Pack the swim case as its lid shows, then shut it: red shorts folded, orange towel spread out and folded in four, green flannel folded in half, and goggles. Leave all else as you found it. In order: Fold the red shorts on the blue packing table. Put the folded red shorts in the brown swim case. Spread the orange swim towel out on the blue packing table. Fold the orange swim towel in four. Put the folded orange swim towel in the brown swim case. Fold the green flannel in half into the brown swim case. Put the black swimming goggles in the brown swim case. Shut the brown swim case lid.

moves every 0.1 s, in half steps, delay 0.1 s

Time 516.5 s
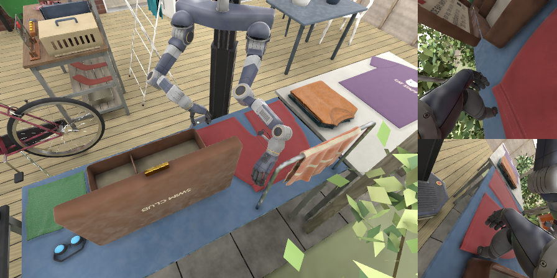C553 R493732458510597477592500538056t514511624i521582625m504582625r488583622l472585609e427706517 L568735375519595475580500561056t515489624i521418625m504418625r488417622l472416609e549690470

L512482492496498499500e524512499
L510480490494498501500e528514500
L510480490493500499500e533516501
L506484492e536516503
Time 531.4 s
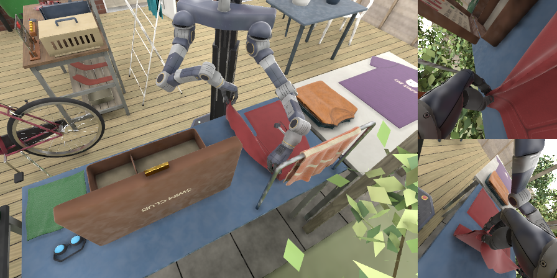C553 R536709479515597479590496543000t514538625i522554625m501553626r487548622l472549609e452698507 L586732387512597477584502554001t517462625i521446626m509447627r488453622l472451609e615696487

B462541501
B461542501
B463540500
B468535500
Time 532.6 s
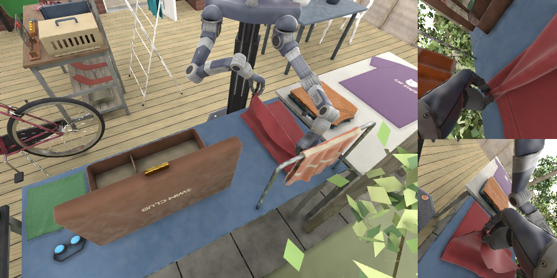C553 R571709497514597479590496543000t514538625i522554625m501553626r487548622l472549609e484698523 L621732405512597477584503554001t517462625i521446626m509447627r488453622l472451609e647696504

hold
hold
hold
hold
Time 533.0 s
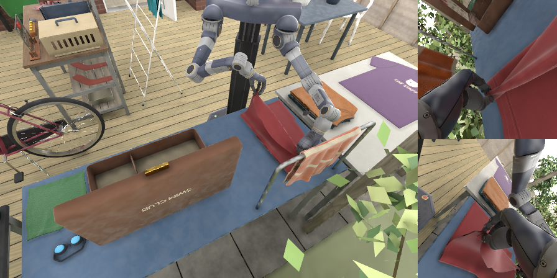C553 R572709497514597478590497543000t514538625i522554625m501553626r487548622l472549609e484698523 L622732405511597477584503554001t517462625i521446626m509447627r488453622l472451609e647696504

hold
hold
hold
hold
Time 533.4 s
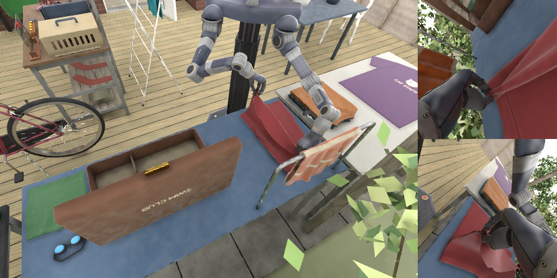C553 R572709497514597478590497543000t514538625i522554625m501553626r487548622l472549609e484698523 L622732405511597477584503554001t517462625i521446626m509447627r488453622l472451609e647696504

R520504514 L502500504497502503500
R541512523499498502500 L506502505496504505500
R547516528 L511502506496506505500
R545516527499498502500 L511502506495506506500
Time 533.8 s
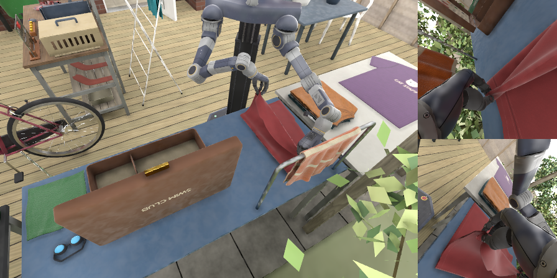C553 R579711501513597478590498544000t514538625i522554625m501553626r487548622l472549609e488699522 L623732406508596475586506551001t517462625i521446626m509447627r488453622l472451609e647697505

R541518526499498502500 L508504506497506507500
R538520523497498500500 L506504505498506506500
R536522522497498500500 L506504505496506505500
R535524521499498502500 L508506506495504506500
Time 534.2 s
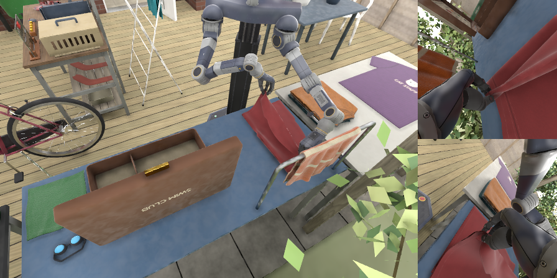C553 R588716505512597477589499545000t514538625i522554625m501553626r487548622l472549609e494700522 L625734406502596472588512547001t517462625i521446626m509447627r488453622l472451609e648698506

R533526519 L505508507
R532528518 L505508507500502500500
R529532518 L505506504
R529536518 L505508504
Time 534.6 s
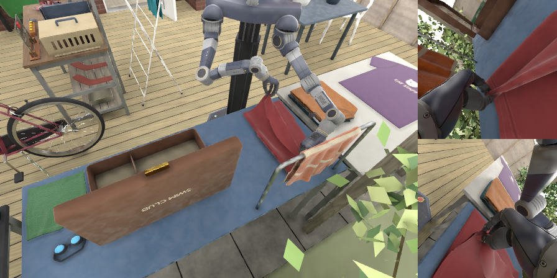C553 R595723509512597477589500546000t514538625i522554625m501553626r487548622l472549609e499702522 L627736407500596471588514545001t517462625i521446626m509447627r488453622l472451609e648699507

R527536517e513510506 L503508505
R526536516e512508504 L505510507
R520534514 L505510504
R516532513 L503508503
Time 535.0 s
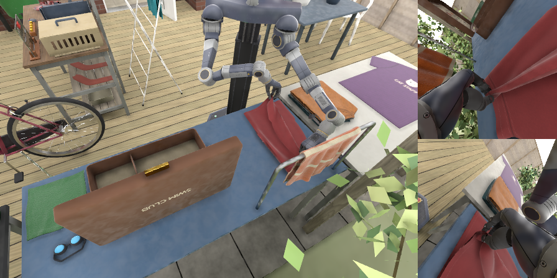C553 R601731512512597477589500546000t514538625i522554625m501553626r487548622l472549609e502705524 L628739408500596471588514545001t517462625i521446626m509447627r488453622l472451609e648700507

R512528510 L502506504
R511524509 L501508506
R509524508 L502508504
R508524509 L502506504
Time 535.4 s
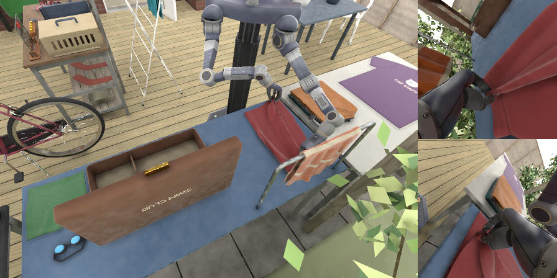C553 R604737513512597477589500546000t514538625i522554625m501553626r487548622l472549609e504707525 L628741408500596471588514545001t517462625i521446626m509447627r488453622l472451609e647701508

R507520508 L500506503
R505518507 L500506503
R502518504 L500506503
R502516504 L500504503
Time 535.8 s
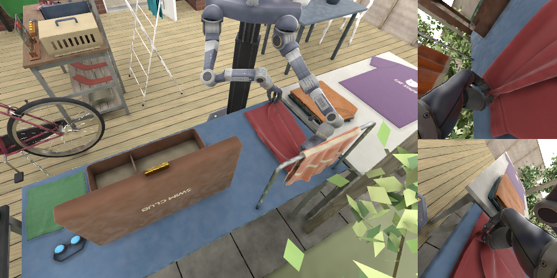C553 R606742514512597477589500546000t514538625i522554625m501553626r487547622l472549609e504709527 L629743408500596471588514545001t517462625i521446626m509447627r488453622l472451609e647701508

R500508503 L497502503
hold
hold
hold
R503498505501500498500t506540478i497479490m504489494r500501500l500501501 L505498504t504460478i499522489m496514492r500499500l500498501
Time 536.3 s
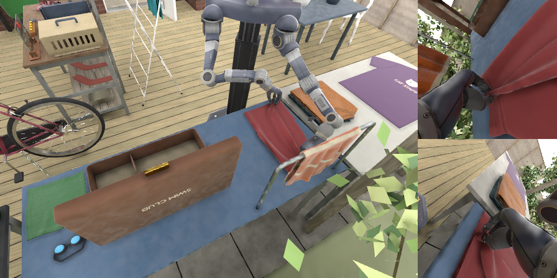C553 R606743514512597477589500546000t514538625i522554625m501553626r487547622l472549609e505710527 L629744408500596471588514545001t517462625i521446626m509447627r488453622l472451609e647702508

R507498508504500495500t503521490i498494496m503500497r500509501l497510502 L508500506501500498500t501480490i500506496m496502497r499488501l497490502
R508498506503500493500t501490499i499515500m501517500r499527502l498522502 L508500506503500497500t499510500i501485500m498480500r499476502l498474502
R508498506503500493500t500475501i499520500m501520500r500526501l501529499 L508498506504500495500t498526501i501478500m501475500r499468501l500473500
R505498507504500495500t501470501i500525500m501518500r501522499 L508498506t498530501i500476500m501479499r501479499
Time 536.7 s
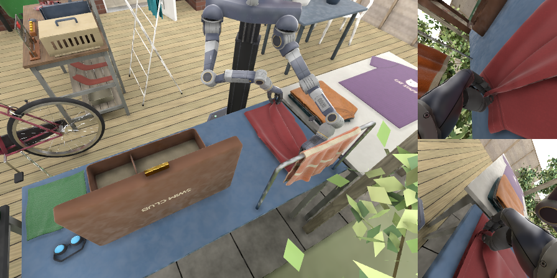C553 R608743515516597480589495546019t515532624i521565625m503567626r486570624l470570611e505711528 L631744409502596473588511545022t516469624i521433626m504431627r486430624l470429611e647701508

R505496507504500495500t500480501i500515500m501513500l502511498 L508498506503498497500t499520500m500487499r501489498
R506496505503500493500t500494500i500506500l501504499 L508500506503498497500t500506499i500495499m500495499l501494499
R506498505503500493500l500502500 L505498507503500497500
R505498504504500495500t500502500m500501500 L503498505504500498500t500499500i500501500
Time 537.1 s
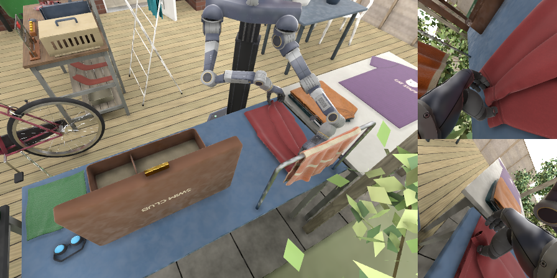C553 R609743516521596483588489545052t515513625i521580625m504580626r488580622l473581609e505712530 L633744410504597475588508546053t515488624i521419625m504420625r487419622l472419610e648700508

R503498505504500495500 L503498505504500498500t500499500
R502498504505500494500 L503500505503500497500
R502498504503500493500 L503498505503500497500
R502498504502500494500 L502496504503500497500
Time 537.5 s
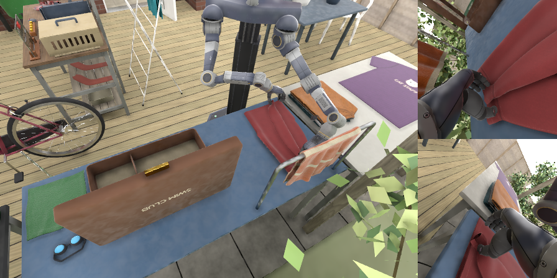C553 R611743517525596486588484545050t515514625i521580625m504580626r488580622l472582609e504714531 L634744411506597478588505546053t515487624i521419625m504420625r487419622l472418610e648699507

R502498504504500495500 L500498503504500495500
R500500503505500494500 L500498503
R499500502503500493500 L500498503503500497500
R499498502502500494500 L500498503503500497500
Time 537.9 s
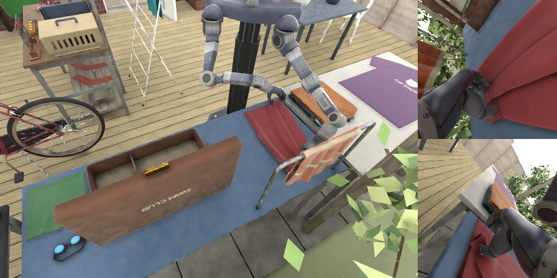C553 R611743517529595489587478544050t515514625i521580625m504580626r488580622l472582609e504715533 L635744411508598480588502547053t515487624i521419625m504420625r487419622l472418610e648698506

R499498502504498495500 L499498504503500497500
hold
hold
hold
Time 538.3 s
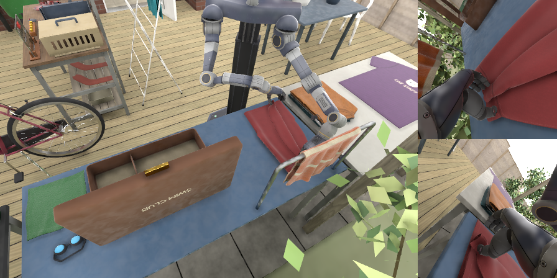C553 R611742517531595491586476545050t515514625i521580625m504580626r488580622l472582609e504716533 L635745411510598481588500547053t515487624i521419625m504420625r487419622l472418610e648698506

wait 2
R500484500t500509500i500492500m500491500r500491499l500492500 L496484505
R498472496t500512500i500488500m500488500r500488499l500489500 L495472509
R498472490t500508500i500492500m500492500r500492500l500493500 L493472515
R497480485t500511498i500494499m500497499r500495500l500494500 L491478521501500498500
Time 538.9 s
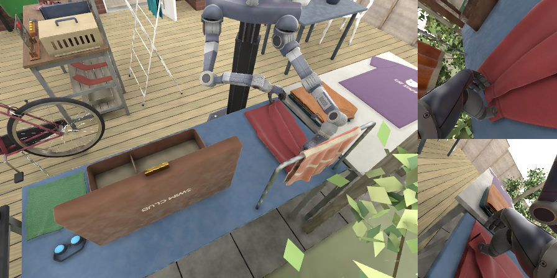C553 R611739516531595491586476545033t515523625i521571626m504570626r488570621l472573609e504714531 L634741412510598481588500547053t515487624i521419625m504420625r487419622l472418610e650698507

R494490472503500497500t500502500i500497500m500497500l500497500e500486487 L487484526508502496500
R490496456504498495500t501511497i500494499m500496499r500494500l500493500 L482488532513502493500
R485498439507498495500t502522493i500487497m500492498 L477488541514502489500e512496507
R483500429507496495500t500498500i500501500m500499500r500501500l501500500 L474490551516502490500e514500511
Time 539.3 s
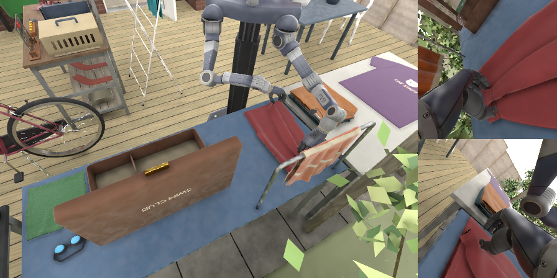C553 R610737508533594494585473545019t516532623i521565625m504566625r488566622l472568610e505711528 L631738418514598488589493545053t515487624i521419625m504420625r487419622l472418610e652698509

R482500424505496497500m500502501r500503500 L474492554516502490500e510502510
R484498425505496497500i500507502l500503500 L476494552516500490500
R485498439505498494500 L479494542516500490500
R488500454504498495500 L482496532515502491500
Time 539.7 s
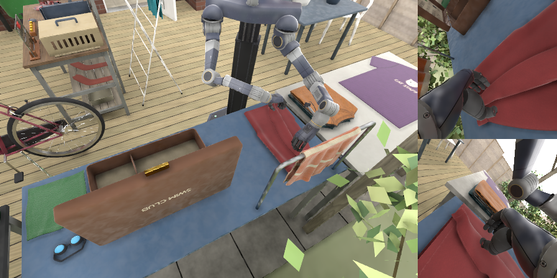C553 R607737491536593499583468546024t515528624i521567625m504567625r488567622l473569609e509705524 L626737430522598499588481543053t515487624i521419625m504420625r487419622l472418610e653699511

R494504469 L487500523509502495500
R498504483500500500500 L490504515
R498508490 L494508511
R499514492 L495512509
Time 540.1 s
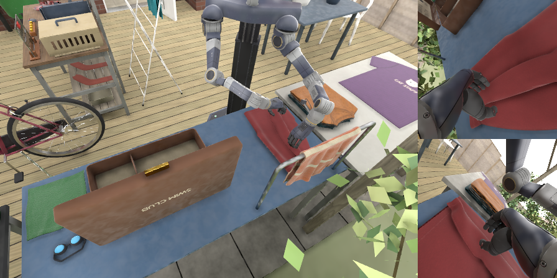C553 R606738485538593501582466546025t515527624i521567625m504567625r488567622l472569610e512703522 L624738434525597504588475541053t515487624i521419625m504420625r487419622l472418610e653699512

R499518494 L497518507
R498518499 L498518506
R497510500 L499510504
hold
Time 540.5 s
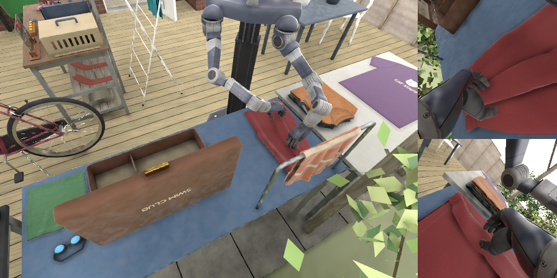C553 R606742483538593501582466546025t515527624i521567625m504567625r488567622l472569610e514703523 L623741435525597504588476541053t515487624i521419625m504420625r487419622l472418610e653701513

hold
hold
hold
R499506502 L497504503
R496510502 L496510502
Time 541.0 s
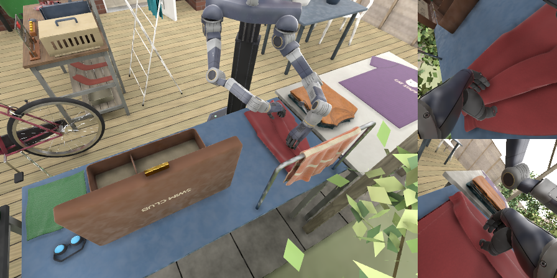C553 R606743483538593501582466546025t515527624i521567625m504567625r488567622l472569610e514703523 L623742435525597504588476541053t515487624i521419625m504420625r487419622l472418610e653702513

R496510502 L497512500
R496510502 L497508500
R497508503 L497506503
R499504502
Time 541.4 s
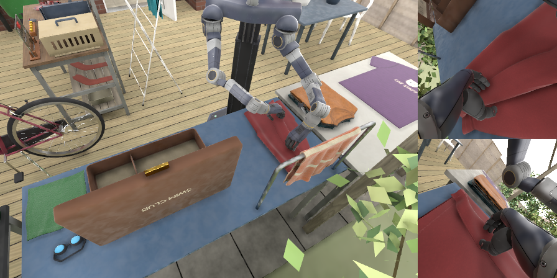C553 R605745483538593501582466546025t515527624i521567625m504567625r488567622l472569610e514704523 L623745435525597504588476541052t515487624i521420625m504420625r487419622l472418610e652703513

L499500502
hold
Rt499499501
hold
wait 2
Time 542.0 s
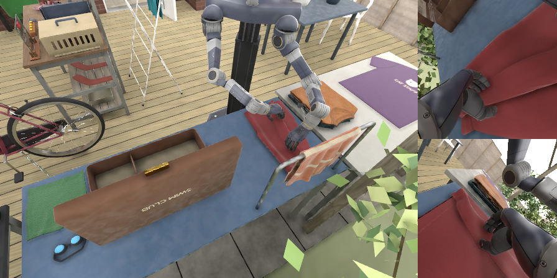C553 R605745483538593501582466546024t515527625i521567625m504567625r488567622l472569610e514704523 L623745435525597504588476541052t515487624i521420625m504420625r487419622l472418610e652703513

R507500508501498498500 L506498505
R514500511 L514498509
R517498514500500500500 L517500511
R519498515 L517500511
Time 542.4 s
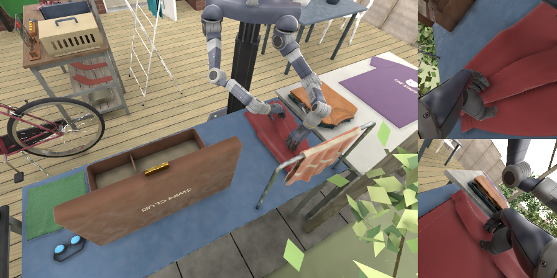C553 R608745484538592502582465546026t514526625i521567625m504567625r488567622l472569610e516704523 L625745436525597504588476541053t515487624i521419625m504420625r487419622l472418610e653703515

R520500516 L517498511i500501500
R519500515t501501500 L517498511498498499500
R517500514 L515500510
R519500515t502501500 L515500510500500500500
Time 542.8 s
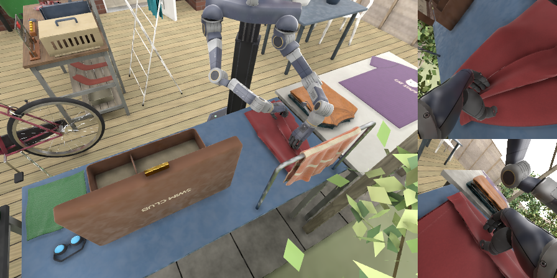C553 R612745487538593502582466546026t514526625i521567625m504567625r488567622l472569610e518704524 L629745438525597504587476542053t515487624i521419625m504420625r487419622l472418610e654704517

R520500514t502501499e510494498 L518498510
R518498512e510492498 L518498510
R517498514t503502499 L515498510
R517498514 L515500510
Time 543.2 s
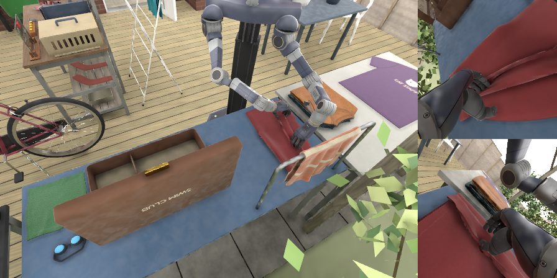C553 R617745489538593502582466546025t515527624i521567625m504567625r488567622l472569610e520703524 L633745439525597504588476542053t515487624i521420625m504420625r487419622l472418610e656704519

R510500510t502501500
L502498504
hold
Rt501500501 Li500501500
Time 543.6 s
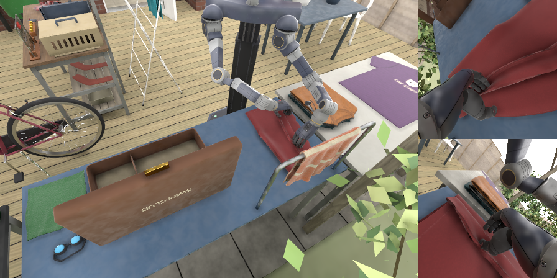C553 R618745490538592502582466546024t516528624i521567625m504567625r488567622l472569610e521703524 L634745440525597504588476542053t515487624i521420625m504420625r487419622l472418610e656704520

R499498502
Rt500499501
R500500503
R508500506 L506500505
R517500511 L515500510
R521502515 L521500512
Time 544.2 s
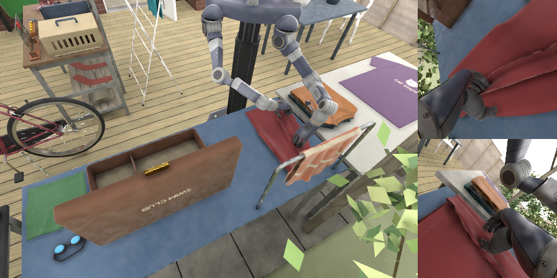C553 R619745491538592502582465546025t515527625i521567625m504567625r488567622l472569610e522703524 L635745440525597504588476542052t515487624i521420625m504420625r487419622l472418610e657705521

R523502516 L521500512
R521502515t500500499 L517500511
R520502514 L517500511
R518500512 L518500510e511496509
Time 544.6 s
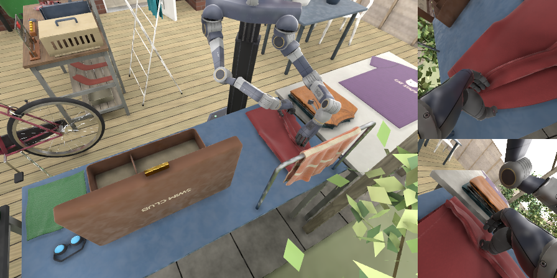C553 R624745493538592502582466546025t514527624i521567625m504567625r488567622l472569610e525702525 L640745442525597504588476542052t515487624i521420625m504419625r487419622l472418610e658705523

R518500512t501500500 L517500511
R517500514t502501500 L517500511
R516500513 L515498510
R514500511 L515498510
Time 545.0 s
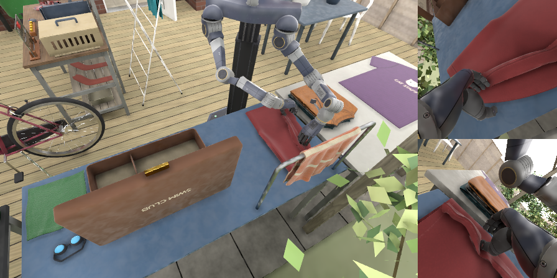C553 R628746496538593502582466546025t514526624i521567625m504567625r488567622l472569610e528702525 L644745444525597504588476542052t515487624i521420625m504420625r487419622l472418610e660705525

R514498511 L515498510
R515498510 L515498510
R514498509 L515498510
R512492510 L514494509i500499500
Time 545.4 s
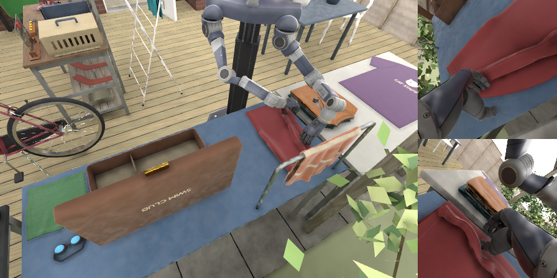C553 R632746498538592502582466546025t516527624i521567625m504567625r488567622l472569610e531702526 L648745446525597504588476542052t515487624i521420625m504420625r487419622l472418610e661705527

R511486509t499500500 L514488509
R511480509 L514480509
R508476509 L512476507
R505482507 L506484505
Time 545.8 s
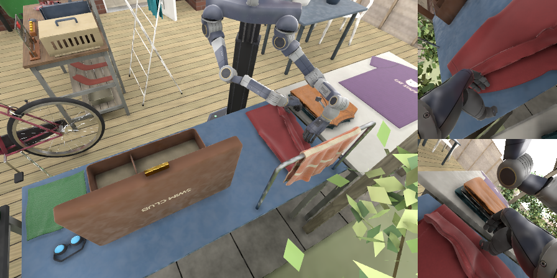C553 R635743499538592502582465546025t515527624i521567625m504567625r488567622l472569610e532700526 L651743447525597504588476542052t515487624i521420625m504420625r487419622l472418610e662704527

hold
hold
L499498502
R496498502 L496496502
R486492499 L483490496
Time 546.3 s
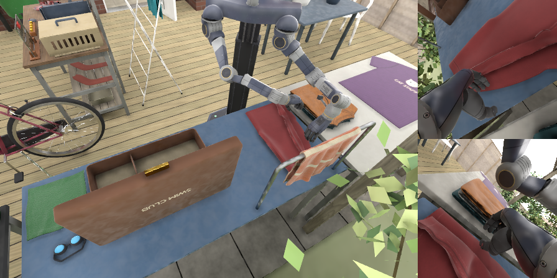C553 R635741499538592502582465546025t515527624i521567625m504567625r488567622l472569610e532700526 L652741448525597504588476542052t515487624i521420625m504420625r487419622l472418610e662703527

R475486493 L466482488
R466486488e473496489 L455482482
R460490486 L451486481
R450494482 L445494481
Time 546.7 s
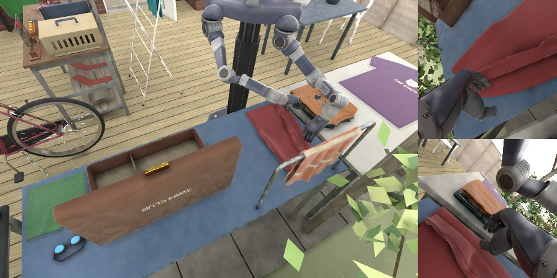C553 R630739497538592502582465546025t515527624i521567625m504567625r488567622l472569610e526701524 L644739444525597504588476542052t515487624i521420625m504420625r487419622l472418610e660702523

R440500482 L443498482
R441502483 L447502483e485494477
R448506488 L453504485
R462508493 L465508492
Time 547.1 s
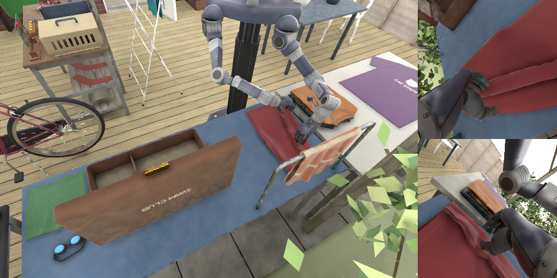C553 R618739492538592502582465546025t515527624i521567625m504567625r488567622l472569610e517703524 L632739440525597504588476542052t515487624i521420625m504420625r487419622l472418610e657701518

R477512497 L476512498
R487516497 L484514500
R488518498 L489518501
R492516501 L492516501
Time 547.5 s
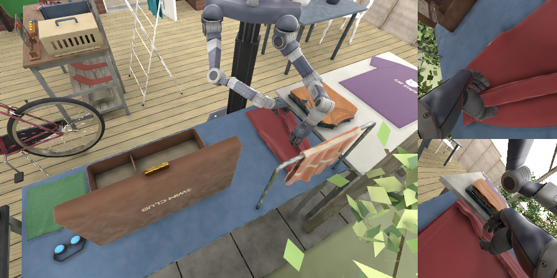C553 R613743491538592502582465546025t515527624i521567625m504567625r488567622l472569610e515705525 L627742438525597504588476542052t515487624i521420625m504420625r487419622l472418610e655703517

R494512501 L494510501
R499506502 L499504502
R502500504 L503500505
R508498506 L509498508
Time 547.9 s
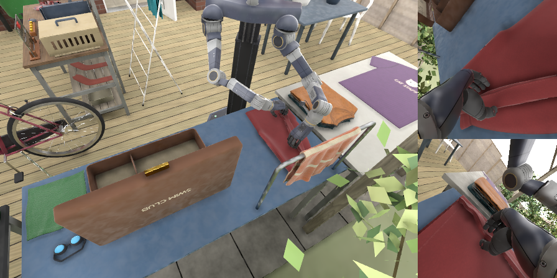C553 R612745491538592502582465546025t515527624i521567625m504567625r488567622l472569610e515706525 L627744438525597504588476542052t515487624i521420625m504420625r487419622l472418610e654704517

R512498510 L512498507
R517498511 L515498510
R518498512 L520498511
R520498514 L524498512
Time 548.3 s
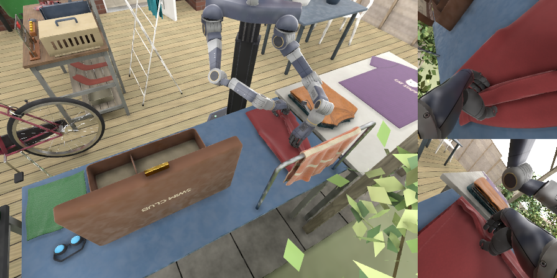C553 R615745492538592502582465546025t515527624i521566625m504567625r488567622l472569610e518705525 L630744440525597504588476542052t515487624i521420625m504420625r487419622l472418610e655704519

R524498515 L526498513
R527498514 L527498514
R526498516 L529498516
R526498516 L529498516
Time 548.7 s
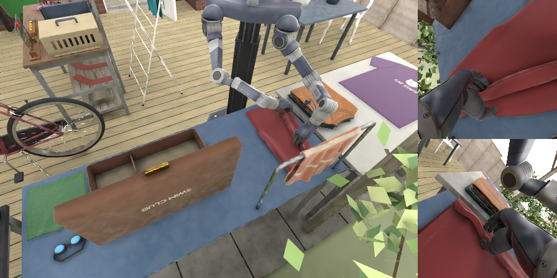C553 R621745495538592502582465546025t515527624i521566625m504567625r488567622l472569610e522705525 L636744442525597504588476542053t515487624i521420625m504420625r487419622l472418610e657705522

R527498517 L530498514
R527498517 L530498514
R527498517 L531498515
R526498516 L530498514e514494511
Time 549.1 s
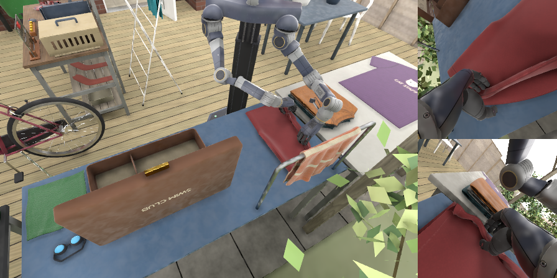C553 R628745498538592502582465546025t515527624i521567625m504567625r488567622l472569610e526704526 L643744445525597504588476542053t515487624i521420625m504420625r487419622l472418610e659705525

R524498515 L527498514
R521498515 L524496512
R518498512e514490499 L522496510
R517496511 L521494509
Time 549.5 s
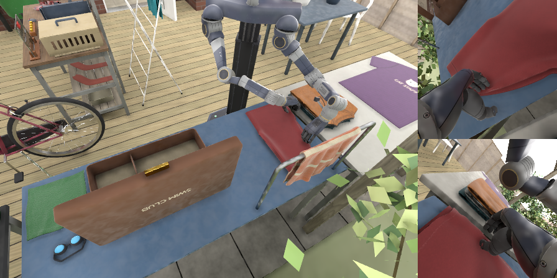C553 R633745501538592502582465546025t515527624i521567625m504567625r488567622l472569610e530703526 L650744447525597504588476542053t515487624i521420625m504420625r487419622l472418610e662704528

R514490511 L518492510
R514486511 L516488508
R512484510 L515484507
R507490508 L509488505i500501500
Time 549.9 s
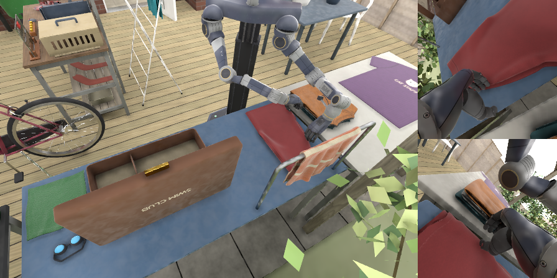C553 R637743503538592502582465546025t515527624i521567625m504567625r488567622l472569610e532701526 L654742449525597504588476542053t515487624i521419625m504420625r487419622l472418610e663703529

hold
hold
hold
hold
R499498502
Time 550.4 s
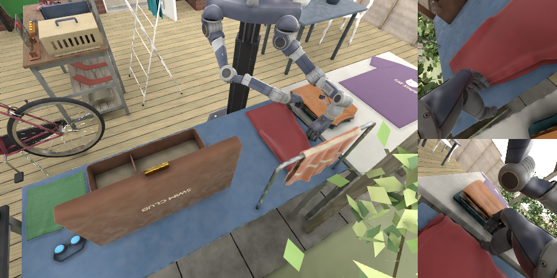C553 R637742503538592502582465546025t515527624i521567625m504567625r488567622l472569610e532701526 L655742449525597504588476542052t515487624i521420625m504420625r487419622l472418610e663703529

R496492499499502502500t500494500i500507500m500506500r500506500l500506500 L499492504499496502500t500506500i500494500m500494500r500494500l500494500
R487476494499510504500t500485500i500515500m500515500r500512500l501512500 L492476509501484506500t500510500i500490500m500490500r500490500l500491499
R480462489501516506500t500478500i500522500m500518500r500519500l499521499 L486464511502474507500
R476460485501516506500i500517500m500517500r500515500l500517498 L484462513502470507500i500495500l501496499
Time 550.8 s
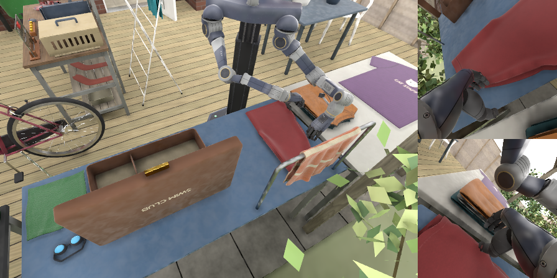C553 R635738501536593499586468541052t515514624i521581626m504580626r488579622l472582610e528701525 L653737450521598507583478551069t515495624i521411625m504411625r487411622l472409609e663704530

R475464483499516507500r500512500l500510498 L484466513501470508500
R475470480499518507500l501502499 L487472513501470508500
R474478479501520506500l500501500 L487480513501470508500
R470488476505524507500e473490489 L486488514498470506500e496514520
